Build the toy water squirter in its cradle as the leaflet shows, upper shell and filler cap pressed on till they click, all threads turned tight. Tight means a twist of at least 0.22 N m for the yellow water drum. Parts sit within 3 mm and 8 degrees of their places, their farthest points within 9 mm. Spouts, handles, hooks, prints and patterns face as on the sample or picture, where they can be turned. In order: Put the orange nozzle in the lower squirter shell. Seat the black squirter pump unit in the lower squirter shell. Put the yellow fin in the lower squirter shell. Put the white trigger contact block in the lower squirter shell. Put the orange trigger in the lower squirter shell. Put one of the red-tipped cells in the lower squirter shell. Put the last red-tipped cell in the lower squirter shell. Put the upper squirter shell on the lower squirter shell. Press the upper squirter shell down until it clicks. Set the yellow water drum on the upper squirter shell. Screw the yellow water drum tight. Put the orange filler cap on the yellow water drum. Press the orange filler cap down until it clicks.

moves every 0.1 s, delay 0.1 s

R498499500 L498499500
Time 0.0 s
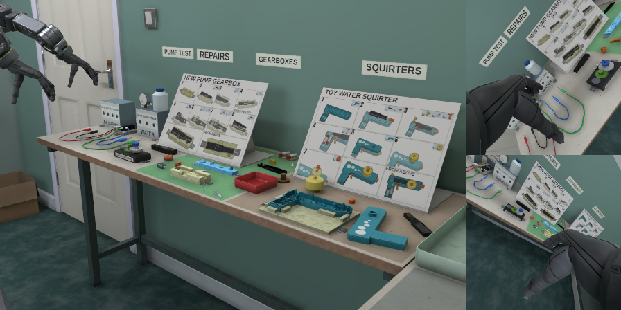C517 R352562590500600500585500553081t513490603i518589604m503590605r489590602l476588586e286471541 L352568706500600500415500447081t513510603i518411604m503410605r489410602l476412586e269508735

hold
R499500498501501500500e500505495
R499501496501502499500e497512488
R499502493502503499500e494521480
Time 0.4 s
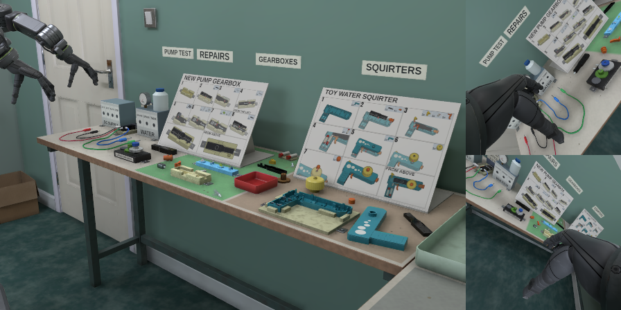C517 R352562589500600501585499552081t513490603i518589604m503590605r489590602l476588586e285473540 L352568706500600500415500447081t513510603i518411604m503410605r489410602l476412586e269508735

R499504493504503500500e492531474
R499507495505503501500e493540470
R499511499505502502500e496549469
R499513506505500502500e501556471
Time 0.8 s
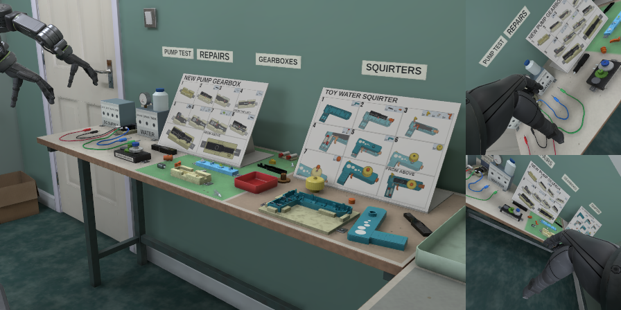C517 R352564587500600506587497549081t513490603i518589604m503590605r489590602l476588586e283481533 L352568706500600500415500447081t513510603i518411604m503410605r489410602l476412586e269508735

R500514515505497502500e508561475 L499500501
R500513523503494502500e516563482
R501511530501491502500e523559489
R501507535499489501500e529555496
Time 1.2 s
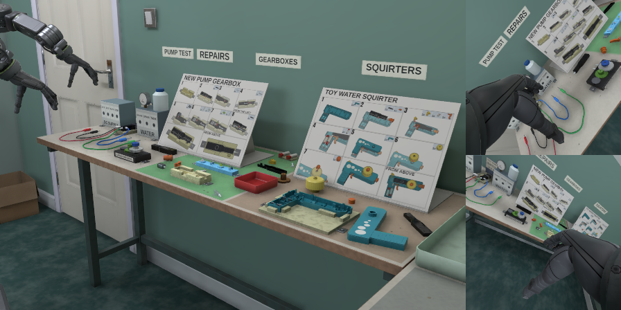C517 R352569593497599511585497552081t513490603i518589604m503590605r489590602l476588586e284501523 L352568706500600500415500447081t513510603i518411604m503410605r489410602l476412586e269508735

R502502537498487499500e534546505
R502497536496487498500e535535508
R502494531495487497500e534526512
R502492526494489496500e530516512
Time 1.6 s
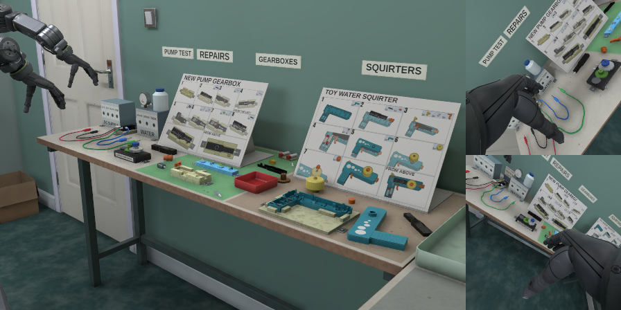C517 R353570605495600507576499565081t513490603i518589604m503590605r489590602l476588586e295518524 L352568706500600500415500447081t513510603i518411604m503410605r489410602l476412586e269508735

R502492520495491496500e525510511
R501493514496494497500e519505509
R500495508497496498500e511503506
R499497504
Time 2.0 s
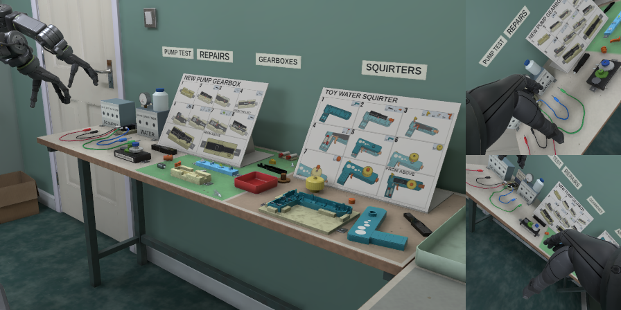C517 R355568612499600501569500572081t513490603i518589604m503590605r489590602l476588586e304523527 L352568706500600500415500447081t513510603i518411604m503410605r489410602l476412586e269508735

hold
hold
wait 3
R497499501
hold
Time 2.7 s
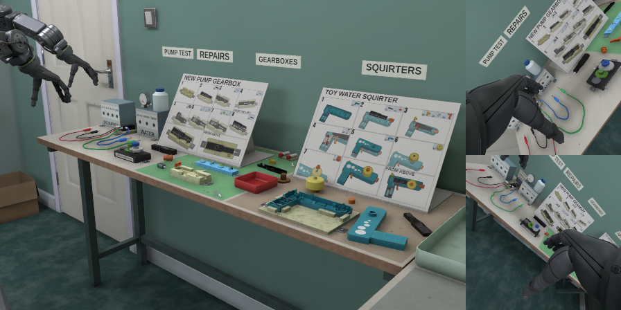C517 R355568612500600500568500573081t513490603i518589604m503590605r489590602l476588586e305523528 L352568706500600500415500447081t513510603i518411604m503410605r489410602l476412586e269508735

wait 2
R499499500
L498499500499500500500
L496501498495498500500
L493503495488496500500e496502506
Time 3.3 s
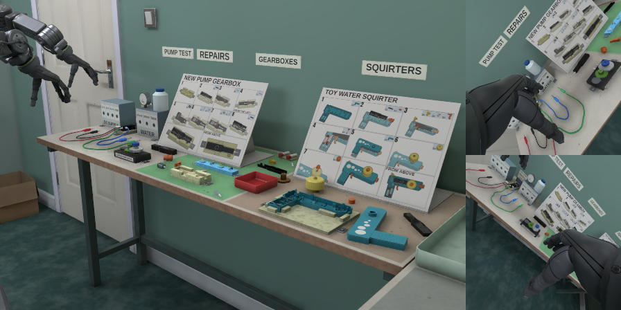C517 R354567612500600500568500573081t513490603i518589604m503590605r489590602l476588586e305523528 L352568706500600500415500447081t513510603i518411604m503410605r489410602l476412586e269508735

L489505491480492501500e491500510
L485504487471489501500e487501514
L482501483462484502500e481503519
L480494480453479502500e477508523
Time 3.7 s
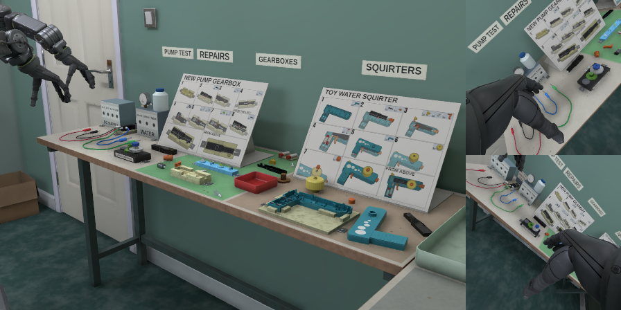C517 R355567612500600500568500573081t513490603i518589604m503590605r489590602l476588586e305523528 L349569702500598479420487442081t513510603i518411604m503410605r489410602l476412586e266508738

L480485479445474504500e471508526
L481474481438468505500e467509527
L484461487432462507500e461509528
L487448498427457510500e456511528
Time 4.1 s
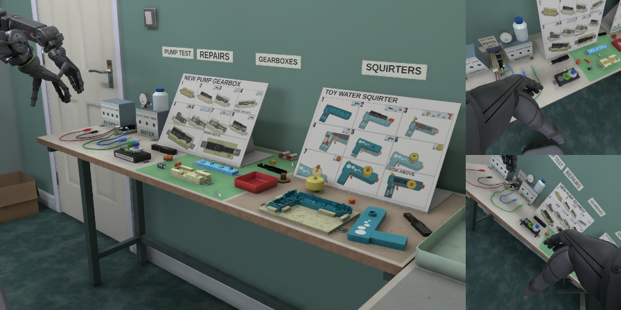C517 R354567612500600500568500573081t513490603i518589604m503590605r489590602l476588586e305523528 L343565693511567427439446442081t513510603i518411604m503410605r489410602l476412586e257511747

L491439515422453512500e451513527
L493435535417450515500e446513525
L493437557414448517500e442513522
L489445577411446519500
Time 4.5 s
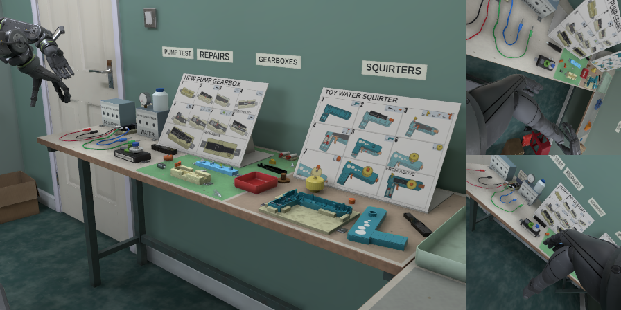C517 R354567612500600500568500573081t513490603i518589604m503590605r489590602l476588586e305523528 L341543696556492417472405490081t513510603i518411604m503410605r489410602l476412586e240514756

L482460593410446521500
L471480602409446521500
L458500603410447520500
L446520596412448520500e437511499
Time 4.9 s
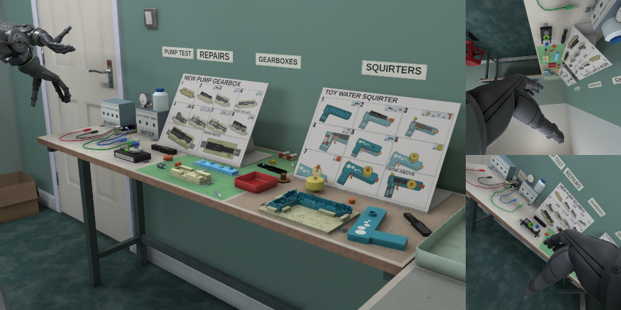C517 R354567612500600500568500573081t513490603i518589604m503590605r489590602l476588586e305523528 L338526728593464502472434570081t513510603i518411604m503410605r489410602l476412586e219518762

L435536582415449519500e438512495
L426547564419450519500
L421553543425453518500
L420553523431456518500
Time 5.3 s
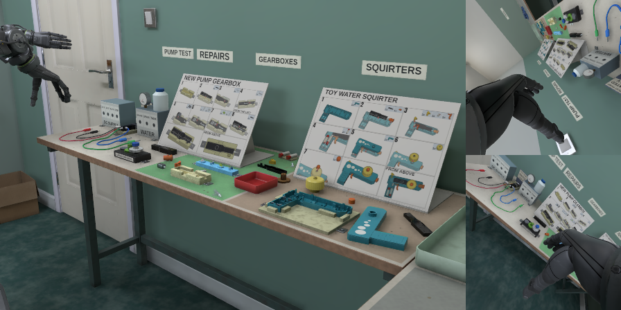C517 R354567613500600500568500573081t513490603i518589604m503590605r489590602l476588586e305523528 L316538761570527566430506571081t513510603i518411604m503410605r489410602l476412586e196521760

L422549506438459517500
L427543493445463517500
L435535484452467516500
L444527479459472514500
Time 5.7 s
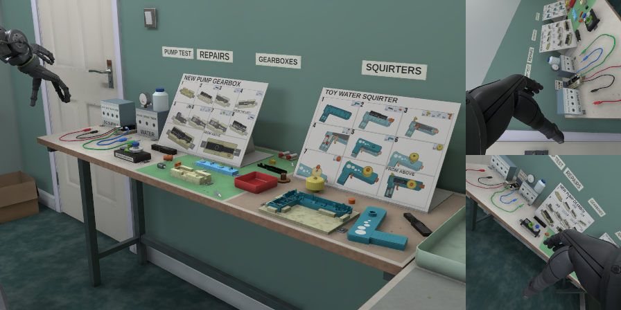C517 R354567613500600500568500573081t513490603i518589604m503590605r489590602l476588586e305523528 L288558765527585545404524513081t513510603i518411604m503410605r489410602l476412586e179523754

L454520478467477513500
L464514481475483510500
L474509485482488508500
L485504491
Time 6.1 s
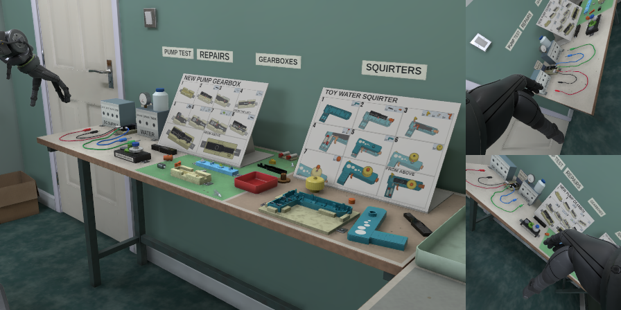C517 R354567612500600500568500573081t513490603i518589604m503590605r489590602l476588586e305523528 L270567757504599509403506477081t513510603i518411604m503410605r489410602l476412586e170523749

L493501495495497502500
hold
hold
hold
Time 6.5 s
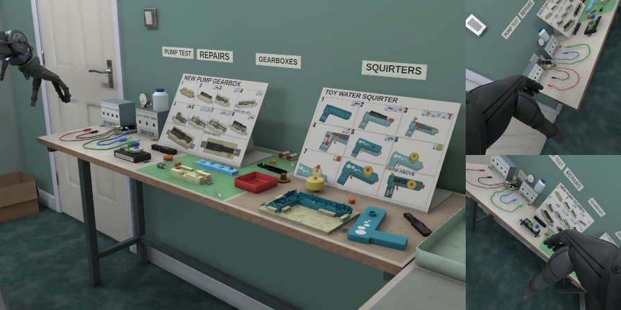C517 R354567613500600500568500573081t513490603i518589604m503590605r489590602l476588586e305523528 L266568755500600500404500471081t513510603i518411604m503410605r489410602l476412586e169523748

hold
hold
L498499499
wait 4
R499502499e499506500 L499502499e501503500
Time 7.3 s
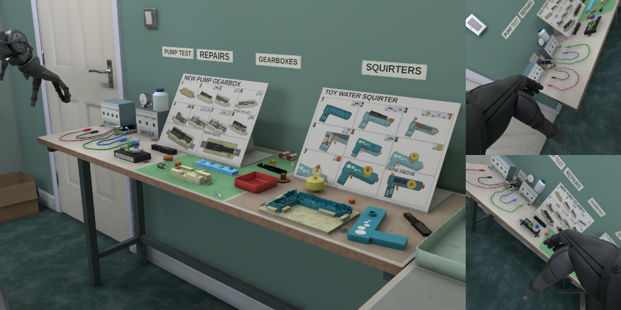C517 R354567613500600500568500573081t513490603i518589604m503590605r489590602l476588586e305523528 L266568755500600500404500471081t513510603i518411604m503410605r489410602l476412586e168523748

R499509499e499513500 L499509499e501509500
R499517499e499521500 L499518499e501518500
R499525500e500526500 L499525500e500525500
R499531500e500528500 L499531500e500528500
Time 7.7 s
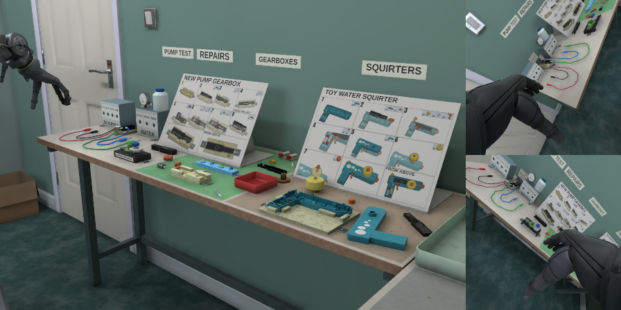C517 R354570612500600500568500573081t513490603i518589604m503590605r489590602l476588586e305526528 L266571754500600500404500471081t513510603i518411604m503410605r489410602l476412586e168526748

R499533500e500528500 L499532500e500529500
R499531499e499528500 L499531499e500528500
R499528499e499528500 L499528499e501528500
R499526499e499528500 L499527499e501527500
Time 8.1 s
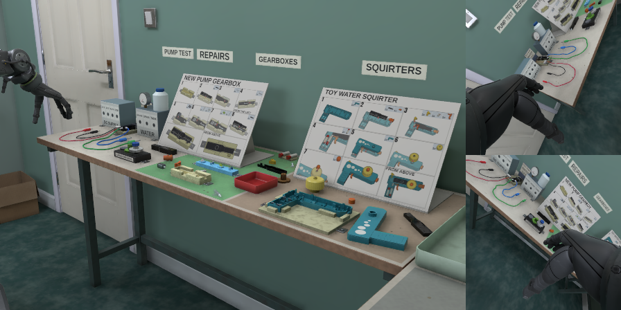C517 R354582613500600500568500573081t513490603i518589604m503590605r489590602l476588586e305536528 L266582755500600500404500471081t513510603i518411604m503410605r489410602l476412586e168536748

R499526500e500527500 L499526500e501527500
R499523500e500526500 L499522500e500526500
R499516500e500522500 L499515500e500523500
L499507499
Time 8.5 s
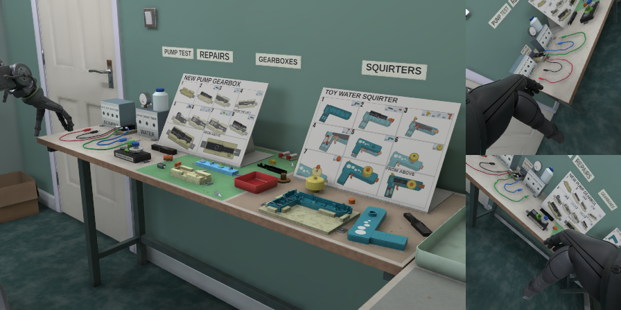C517 R354591613500600500568500573081t513490603i518589604m503590605r489590602l476588586e305546528 L266592755500600500404500471081t513510603i518411604m503410605r489410602l476412586e168546748

hold
hold
hold
hold
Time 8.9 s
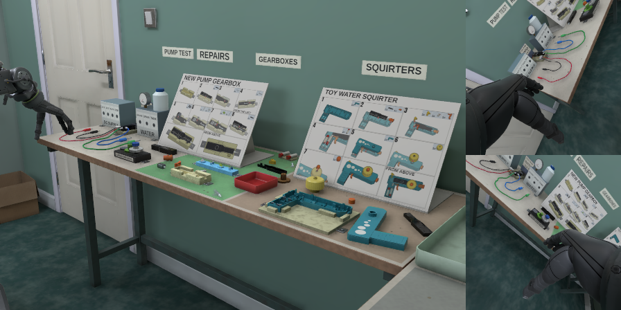C517 R354593613500600500568500573081t513490603i518589604m503590605r489590602l476588586e305549528 L266594754500600500404500471081t513510603i518411604m503410605r489410602l476412586e168549748

hold
B501497500
B504492500
B506487501
B508483501
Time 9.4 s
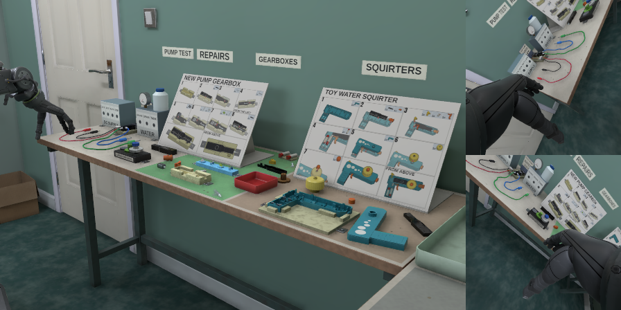C517 R357593611500600500568500573081t513490603i518589604m503590605r489590602l476588586e308549527 L268594753501600499404500471081t513510603i518411604m503410605r489410602l476412586e171549746

B509479501
B511475500
B513471501
B515467501
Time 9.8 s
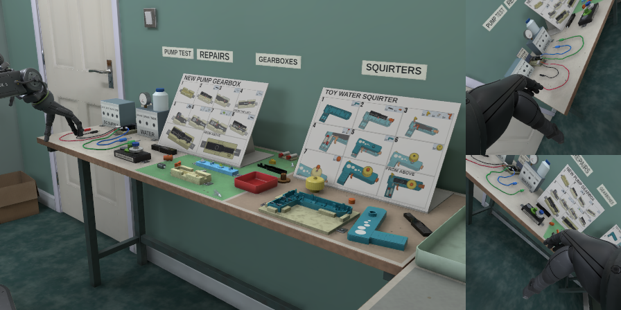C517 R365593606500600500568500573081t513490603i518589604m503590605r489590602l476588586e315549522 L276594747500600500404500471081t513510603i518411604m503410605r489410602l476412586e177549742

B517463501
B519459501
B520456502
B521453502
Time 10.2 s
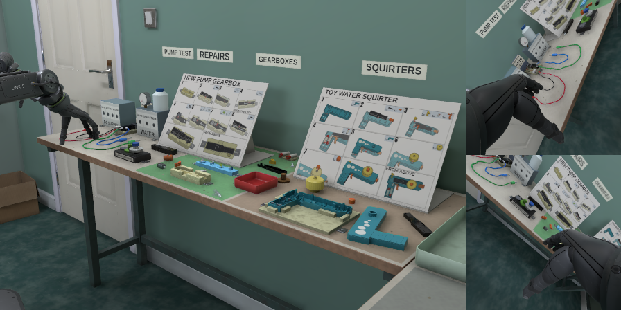C517 R381593596500600500568500573081t513490603i518589604m503590605r489590602l476588586e330549513 L291594737500600500405500470081t513510603i518411604m503410605r489410602l476412586e192549732

B523449502
B524446502
B525444502
B527442502
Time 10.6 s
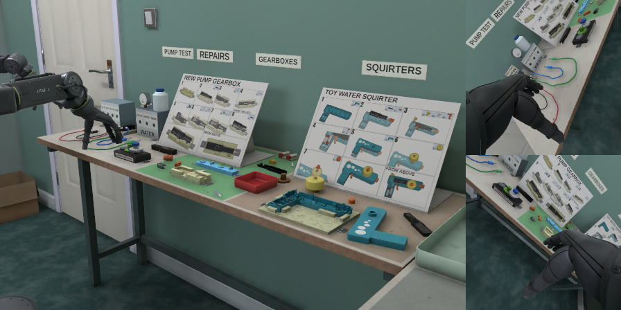C517 R402593583500600500567500574081t513490603i518589604m503590605r489590602l476588586e351549500 L311594724500600500405500470081t513510603i518411604m503410605r489410602l476412586e211549718

B528439502
B528437502
B529436502
B530435502
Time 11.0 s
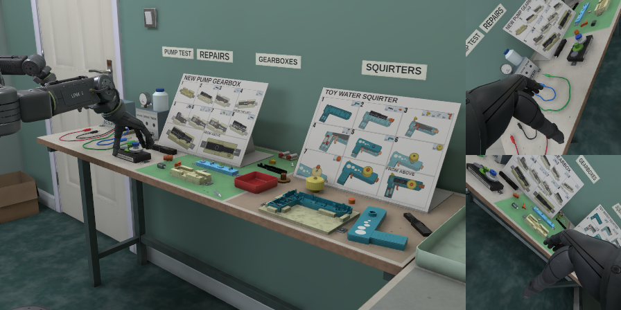C517 R427593568500600500567500574081t513490603i518589604m503590605r489590602l476588586e376549484 L336594708500600500405500469081t513510603i518411604m503410605r489410602l476412586e235549702

B530434502
B530433502
R499499499 B530433502
B531432502
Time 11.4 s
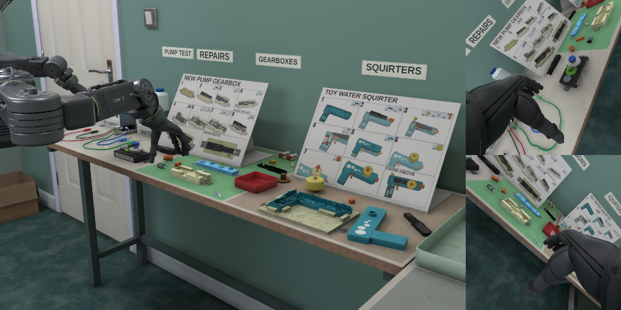C517 R454593551500600500566500575081t513490603i518589604m503590605r489590602l476588586e403549468 L362594691500600500405500468081t513510603i518411604m503410605r489410602l476412586e261549684

B531432502
B530433503
B530434503
B530435502
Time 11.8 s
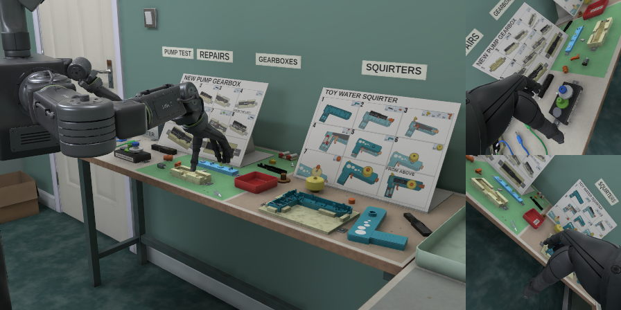C517 R485593533500600500566500575081t513490603i518589604m503590605r489590602l476588586e439549447 L392594672500600500405500468081t513510603i518411604m503410605r489410602l476412586e294549662

B529436502
B528438502
B527440502
B526442502
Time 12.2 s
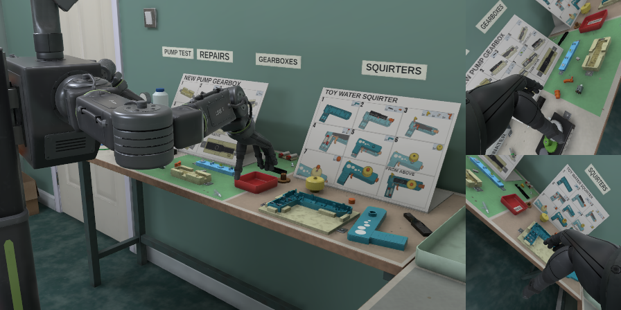C517 R508593519500600500565500576081t513490603i518589604m503590605r489590602l476588586e459549435 L414594658500600500406500467081t513510603i518411604m503410605r489410602l476412586e313549650

B525444502
B524447502
B523450502
B522453501
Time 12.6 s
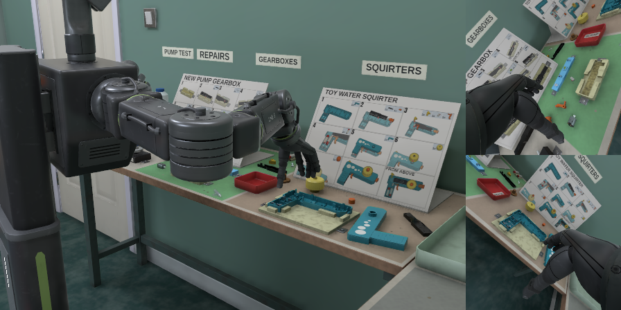C517 R530593506500600500565500576081t513490603i518589604m503590605r489590602l476588586e482549421 L436594644500600500406500467081t513510603i518411604m503410605r489410602l476412586e336549635

B520456501
B518460501
B516463502
B515467501
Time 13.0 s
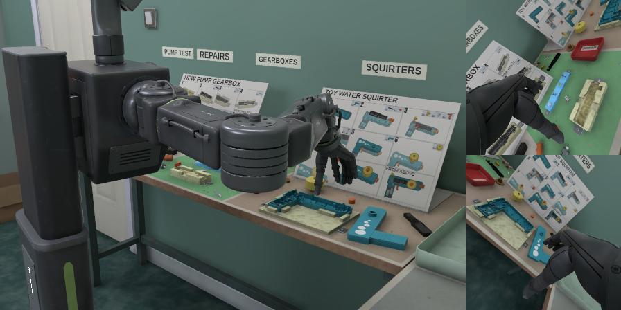C517 R548593496500600500565500576081t513490603i518589604m503590605r489590602l476588586e501549411 L453594633500600500406500466081t513510603i518411604m503410605r489410602l476412586e354549624

B513471501
B511476501
B509480501
L498500501500500500500 B507484500
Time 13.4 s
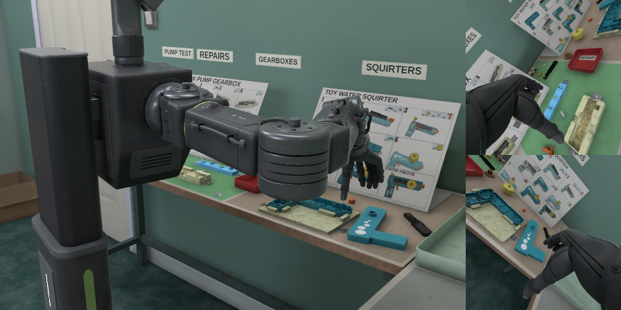C517 R560593490500600500564500577081t513490603i518589604m503590605r489590602l476588586e514549404 L464594627500600500406500466081t513510603i518411604m503410605r489410602l476412586e365549616

B505488500
B504493500
L498500500
hold
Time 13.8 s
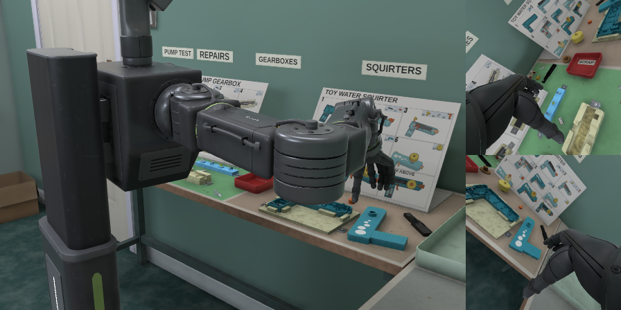C517 R564593487500600500564500577081t513490603i518589604m503590605r489590602l476588586e519549401 L468594624500600500406500466081t513510603i518411604m503410605r489410602l476412586e371549613

hold
hold
hold
hold
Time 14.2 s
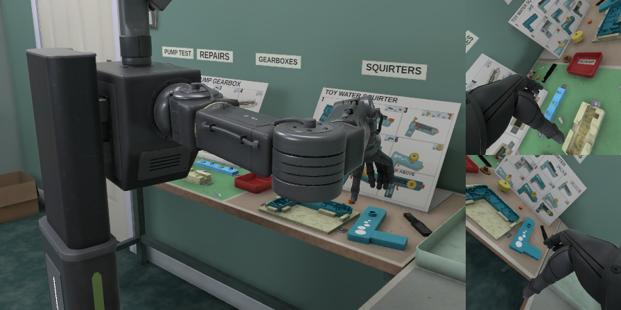C517 R563593488500600500564500577081t513490603i518589604m503590605r489590602l476588586e519549401 L468594625500600500406500466081t513510603i518411604m503410605r489410602l476412586e371549613

Lm500501500
Li499500500m500513500r500507501l500501501
Li497500500m500540488r500532497l501517506
Li496500500m501547471r501553476l505544499
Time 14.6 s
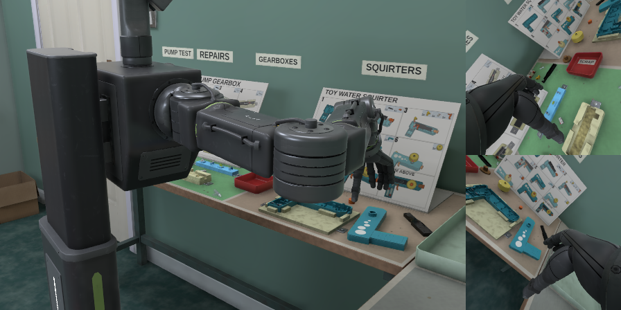C517 R564593488500600500564500577081t513490603i518589604m503590605r489590602l476588586e519549401 L468594625500600500406500466081t513510603i517411604m503418605r489414603l476413586e371549613

Li496500500m502537460r502546458l506553476
Lm502516468r502525460l504537460
Lr500505477l501513466
Lr500501494l500499485
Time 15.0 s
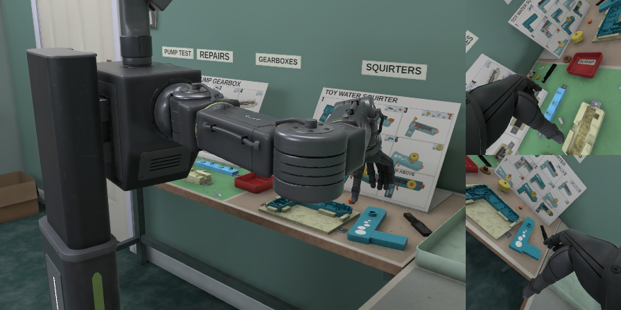C517 R564593488500600500564500577081t513490603i518589604m503590605r489590602l476588586e519549401 L468594625500600500406500466061t513510603i513412604m505463565r491466562l482469560e371549613

Lr500500495l501499495
L496501503500501500500t500495501i500506501
L492503509499503500500t500489501i500511501
L484507519498505500500t500488501i500512501l500500499
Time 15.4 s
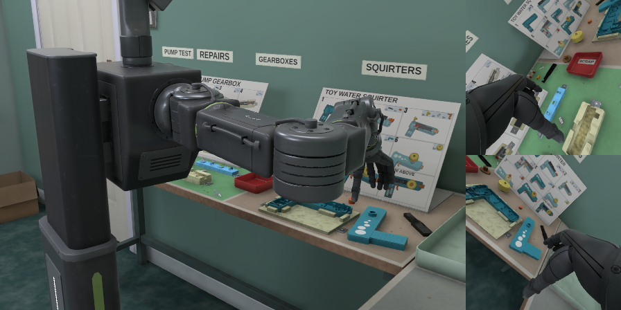C517 R564593488500600500564500577081t513490603i518589604m503590605r489590602l476588586e519549401 L467594625500600500406500467056t513508604i513416606m505463563r491466556l482467551e371549613

L477511530497508499500t500487500i500508499
L470515540496511499500t500488500i500508499
L464517548495513499500t500495500i500503500
L461519552494514499500t501480498i501519498m500500498r500500498l500500499
